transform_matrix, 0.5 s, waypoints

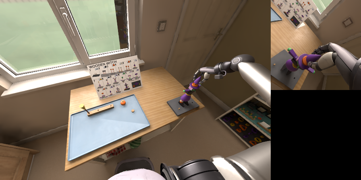R 495 -458 271, -1 3 -100, 96 27 0, 23, tips 13 20 105, 20 56 106, 5 55 105, -9 36 47. Base. Head -7 49. Camera 128 -13 658, 66 -8 -75, -13 -99 0
matrix: -0.267 0.964 -0.006 0.495 0.963 0.267 0.031 -0.458 0.032 0.003 -0.999 0.271; gripper: 0.023; thumb: 0.013 0.020 0.105; index: 0.020 0.056 0.106; middle: 0.005 0.055 0.105; ring: -0.009 0.036 0.047
base: 0.000 0.000 0.000
head: -0.128 0.848

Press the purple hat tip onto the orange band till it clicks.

matrix: -0.268 0.964 -0.009 0.494 0.963 0.268 0.037 -0.456 0.039 0.001 -0.999 0.253; gripper: 0.008; thumb: 0.014 0.035 0.101; index: 0.018 0.046 0.103; middle: 0.005 0.050 0.103
